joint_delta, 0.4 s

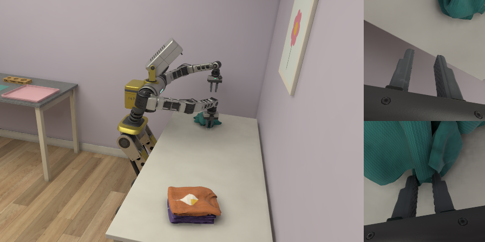R joints 80 -21 -93 41 -90 77 -45, 456 178 798, -4 15 -99, 96 29 0, 20. L joints 101 68 -82 84 -87 108 -56, 445 427 1002, 0 -1 -100, -96 -28 0, 29. Torso joints 335. Base. Camera 530 -1844 1735, -13 90 -41, 98 18 8

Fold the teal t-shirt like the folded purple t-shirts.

R497499499497499498498490 B500500500
